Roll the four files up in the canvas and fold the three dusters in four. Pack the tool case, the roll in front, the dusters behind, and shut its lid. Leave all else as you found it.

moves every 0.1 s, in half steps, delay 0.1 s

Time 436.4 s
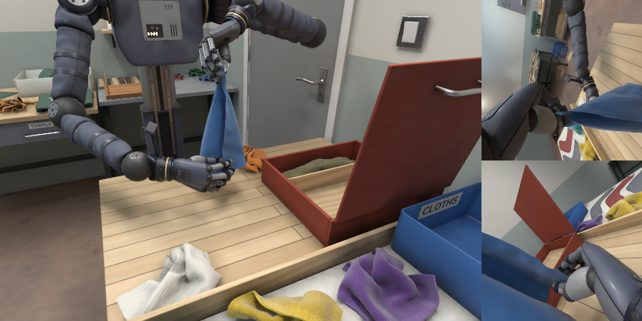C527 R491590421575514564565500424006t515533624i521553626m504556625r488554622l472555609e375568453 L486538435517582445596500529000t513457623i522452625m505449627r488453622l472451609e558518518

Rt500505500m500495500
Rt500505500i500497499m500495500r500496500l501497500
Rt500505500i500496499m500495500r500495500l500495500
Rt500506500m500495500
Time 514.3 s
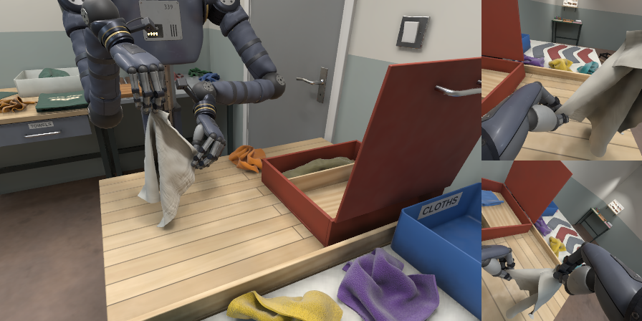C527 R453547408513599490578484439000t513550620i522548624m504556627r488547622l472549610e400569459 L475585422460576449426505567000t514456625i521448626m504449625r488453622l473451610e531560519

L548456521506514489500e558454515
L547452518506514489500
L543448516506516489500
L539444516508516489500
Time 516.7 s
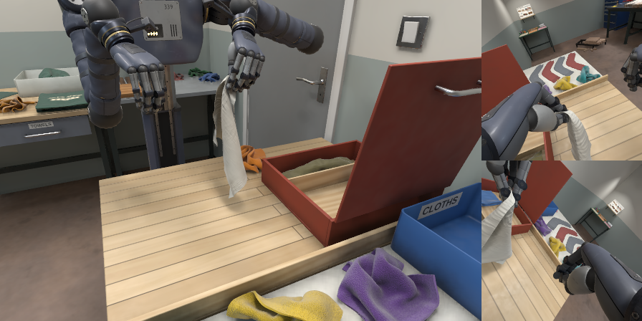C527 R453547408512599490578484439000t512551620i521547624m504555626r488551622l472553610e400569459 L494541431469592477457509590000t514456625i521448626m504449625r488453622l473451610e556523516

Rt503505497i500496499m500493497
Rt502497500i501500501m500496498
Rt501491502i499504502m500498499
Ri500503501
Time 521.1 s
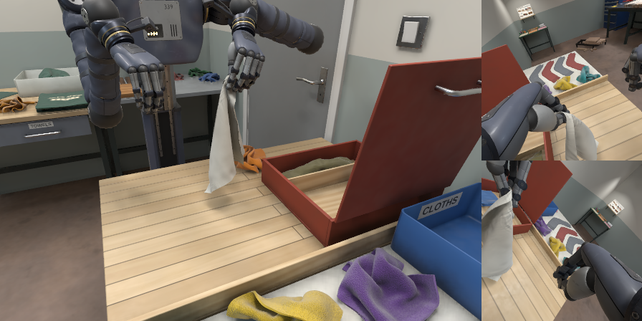C527 R453547408512599490578484439000t511542621i522548625m504552626r488551622l472553610e400569459 L494541431469592477457509590000t514456625i521448626m504449625r488453622l473451610e556523516

Rt499495502
Rt501498501
Rt502499501
Rt502501501
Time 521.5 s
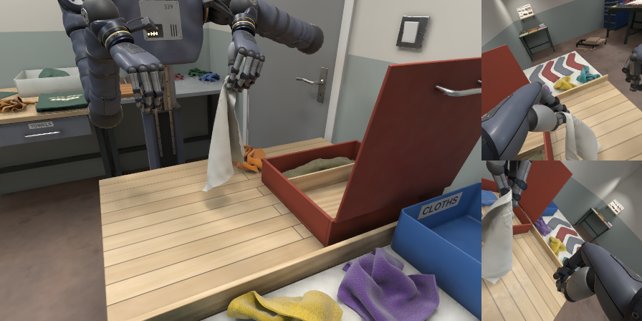C527 R453547408512599490578484439000t511536623i521546624m504551625r488551622l472553610e400569459 L494541431469592477457509590000t514456625i521448626m504449625r488453622l473451610e556523516

Rt502501501
Rt502502501
Rt502503500
Rt502503500
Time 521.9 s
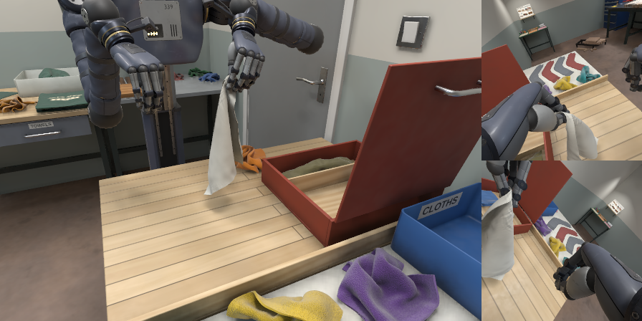C527 R453547408512599490578484439000t512538624i521547625m504551625r488551622l472553610e400569459 L494541431469592477457509590000t514456625i521448626m504449625r488453622l473451610e556523516

Rt502504500i500503501
hold
Rt501504500
hold
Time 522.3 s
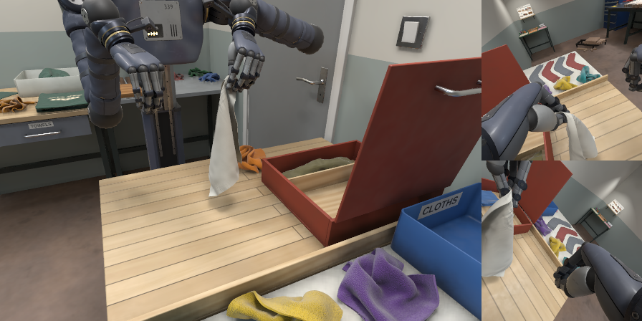C527 R453547408512599490578484439000t512540624i521549625m504551625r488551622l472553610e400569459 L494541431469592477457509590000t514456625i521448626m504449625r488453622l473451610e556523516

Rt502504498i500499499m500498499
hold
hold
hold
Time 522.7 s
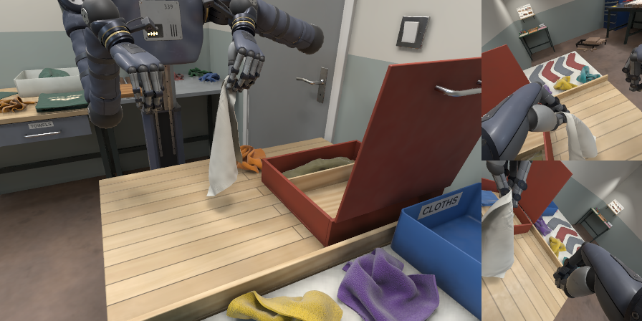C527 R453547408512599490578484439000t512539623i521547624m504550625r488551622l472553610e400569459 L494541431469592477457509590000t514456625i521448626m504449625r488453622l473451610e556523516

hold
hold
hold
hold
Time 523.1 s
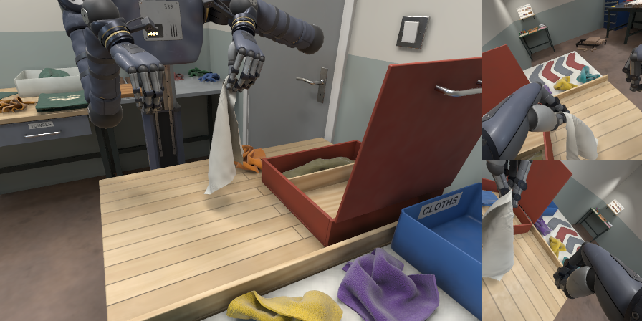C527 R453547408512599490578484439000t512539623i521547624m504550625r488551622l472553610e400569459 L494541431469592477457509590000t514456625i521448626m504449625r488453622l473451610e556523516

Rt501504499
hold
hold
Ri501502500
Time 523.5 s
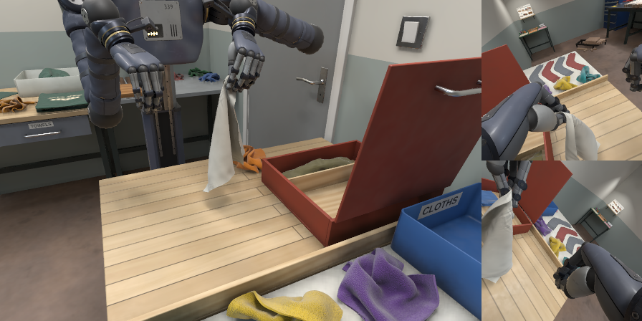C527 R453547408512599490578484439000t512539623i521547624m504550625r488551622l472553610e400569459 L494541431469592477457509590000t514456625i521448626m504449625r488453622l473451610e556523516

hold
hold
hold
hold
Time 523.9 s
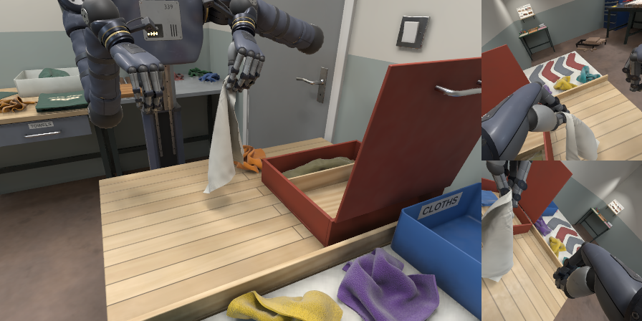C527 R453547408512599490578484439000t512539623i521547624m504550625r488551622l472553610e400569459 L494541431469592477457509590000t514456625i521448626m504449625r488453622l473451610e556523516

hold
hold
hold
hold
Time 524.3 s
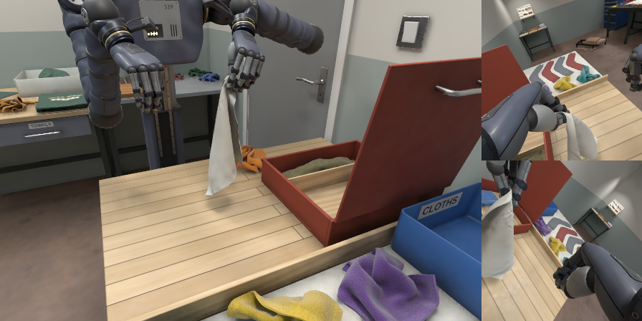C527 R453547408512599490578484439000t512539623i521547624m504550625r488551622l472553610e400569459 L494541431469592477457509590000t514456625i521448626m504449625r488453622l473451610e556523516

hold
hold
hold
hold
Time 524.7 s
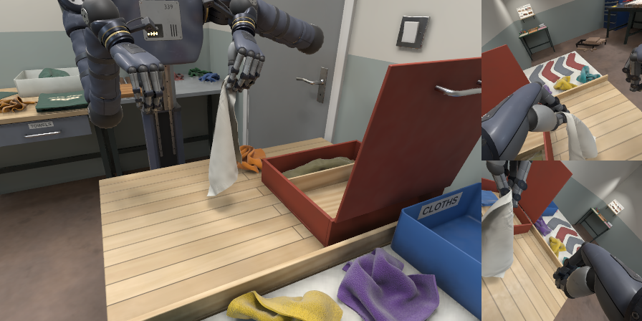C527 R453547408512599490578484439000t512539623i521547624m504550625r488551622l472553610e400569459 L494541431469592477457509590000t514456625i521448626m504449625r488453622l473451610e556523516

hold
R496500498i501504501
R484502492500496500500t501500499i501505501m500503500r500503500l500503500e481500490
R471504482500492500500t501490501i502516503m500512502r499512501l499512501e458500480
R451508469500488500500t501479501i500528502m499523502r500522501l499522501e434496470
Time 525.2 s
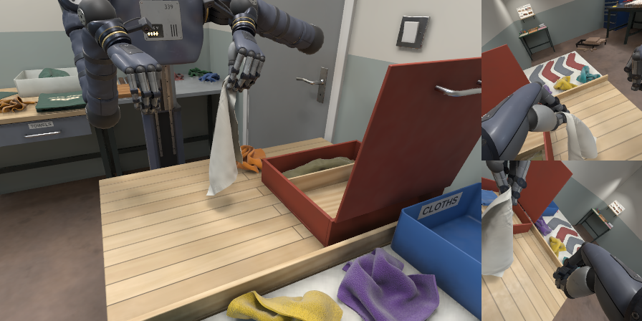C527 R449548405513599491580484442005t513535624i522553626m504557626r487558622l472560610e396569457 L494541431469592477457509590000t514456625i521448626m504449625r488453622l473451610e556523516

R437510460500486500500t501477501i500529501m500525501r500525500l500524500e411492467
R431514459500488500500m501517499r501517499e406490473
R429518463500490500500t501492500i499509498m501508499l501508498e425494488
R430520465500492500500l501503499
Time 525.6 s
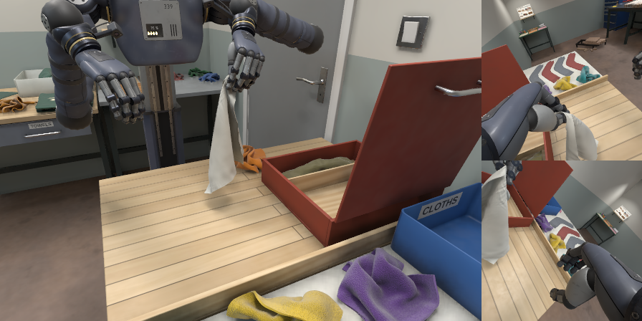C527 R434551397513599492585484449047t514515624i522578626m504578626r488578622l472580609e378567452 L493541430469592477457509590000t514456625i521448626m504449625r488453622l473451610e556523516

R434520467500494500500
R446518474500496500500t501500500
R460514481500496500500
R479506489
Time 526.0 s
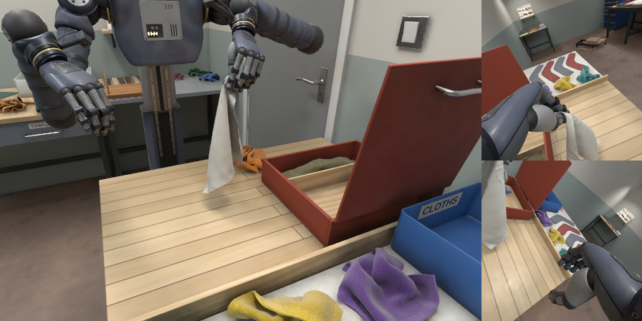C527 R425554392514599492586484452048t514515624i521578626m504578626r488579622l473581609e370567452 L494541431469592477457509590000t514456625i521448626m504449625r488453622l473451610e556523516

hold
hold
hold
hold
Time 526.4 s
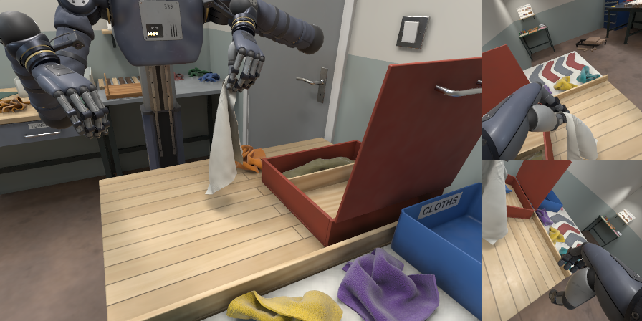C527 R424554391514599492587484452048t515515624i521578626m504578626r488579622l473581609e370567452 L494541431469592477457509590000t514456625i521448626m504449625r488453622l473451610e556523516

hold
hold
hold
hold
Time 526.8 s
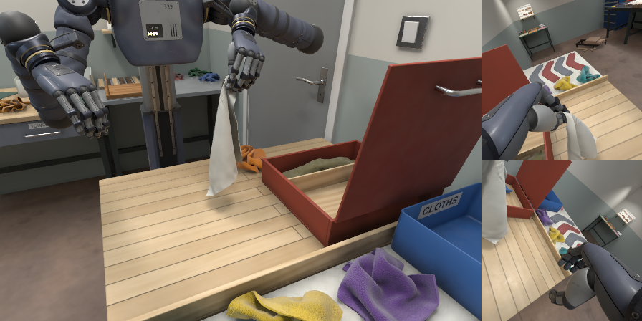C527 R424554391514599492587484452048t515515624i521578626m504578626r488579622l473581609e370567452 L494541431469592477457509590000t514456625i521448626m504449625r488453622l473451610e556523516

hold
R502500501
R505498503497496496500
R511496506497490494500e494502503
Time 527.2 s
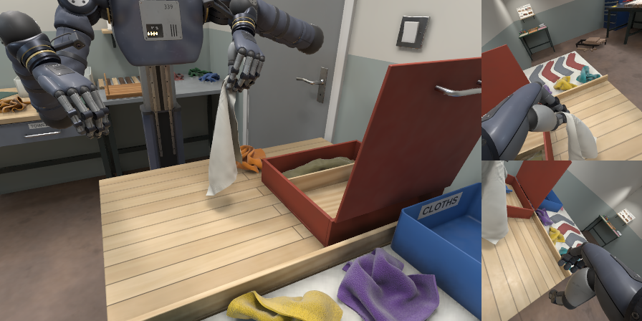C527 R424554391515599492587483453048t515515624i521578626m504578626r488579622l473581609e370567452 L494541430469592477457509590000t514456625i521448626m504449625r488453622l473451610e556523516

R516494508494486490500e489500503
R521492511492484489500e486502506
R527488514491482484500e487502507
R532484517488478480500e485502508
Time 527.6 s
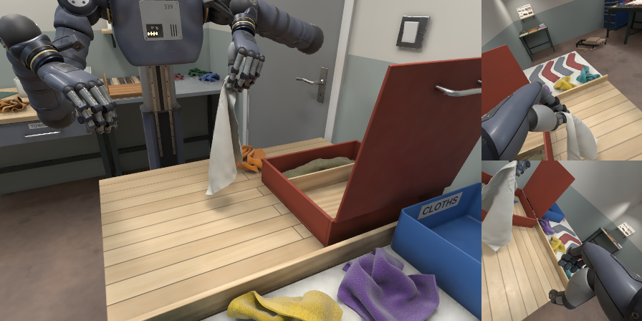C527 R429552394524596489590473465048t515515624i521578626m504578626r488579622l473581609e367567453 L494541431469592477457509590000t514456625i521448626m504449625r488453622l473451610e556523516

R534480522487476477500e481502510
R533476527487474473500e478502511
R536470530487474468500e477502513
R535464532487474464500e477502513
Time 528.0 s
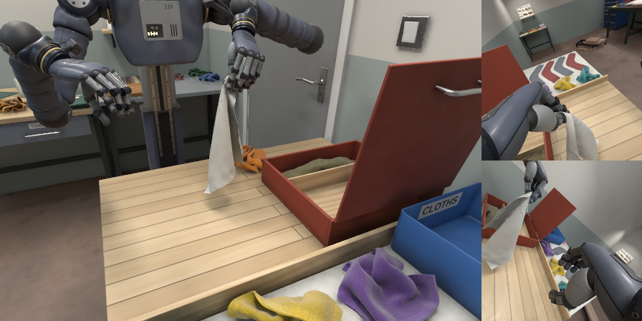C527 R439546400548587486586450488048t515515624i521578626m504578626r488579622l473581609e363568456 L494541431469592477457509590000t514456625i521448626m504449625r488453622l473451610e556523516

R531458535489476460500e475502514
R529452536491480457500e472502515
R523446534493482453500e471500516
R515442531497486451500e470498518
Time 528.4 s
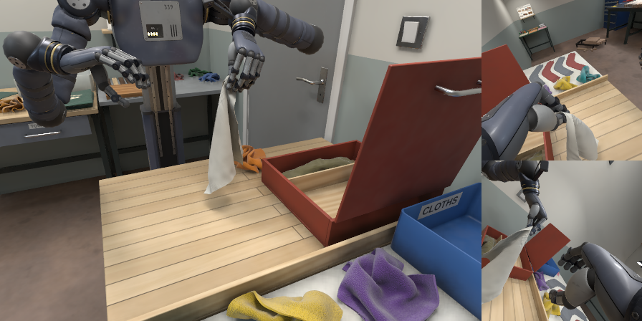C527 R445536407572569490569428503048t515515624i521578626m504578626r488579622l473581609e357568458 L494541431469592477457509590000t514456625i521448626m504449625r488453622l473451610e556523516

R507440526499492450500e467498519
R500438518504496450500e468498517
R491440509510500451500e470496518
R485444499516506452500e470496518
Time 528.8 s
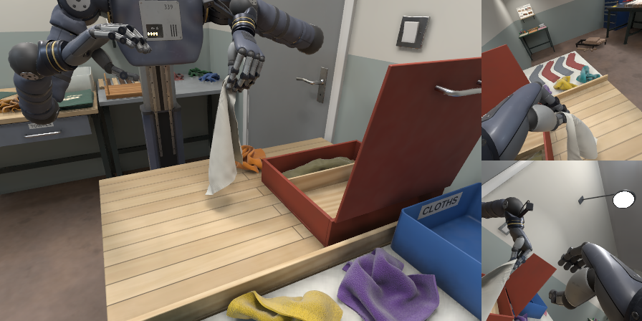C527 R446521411592539494539408502048t515515624i521578626m504578626r488579622l473581609e350567462 L494541431469592477457509590000t514456625i521448626m504449625r488453622l473451610e556522516

R480450492521510457500e470496518
R479460484525510461500e474494516
R476470476528512465500e474492516
R476484469534516470500e474494516
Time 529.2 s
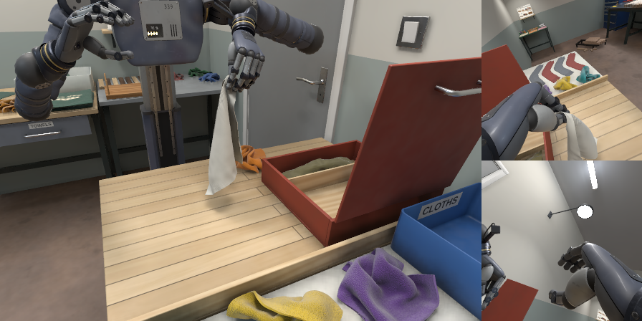C527 R441511407599512490510402483048t515515624i521578626m504578626r488579622l473581609e344565465 L494541431469592477457509590000t514456625i521448626m504449625r488453622l473451610e556522516

R477498463539516478500e475494514
R480514460542516484500e476492512
R485532460544516489500e475490514
R487548464547514497500e477490513
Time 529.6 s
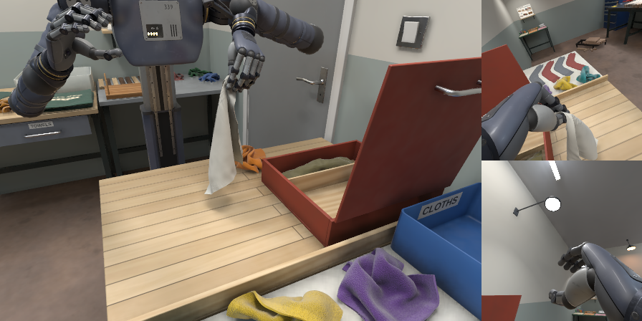C527 R437514398598504480494412454048t515515624i521578626m504578626r488579622l473581609e338563468 L494541431469592477457509590000t514456625i521448626m504449625r488453622l473451610e556523516

R492562469548510503500e477490513
R496570478548508507500
R502580488547504514500
R504584500547500518500e479488509
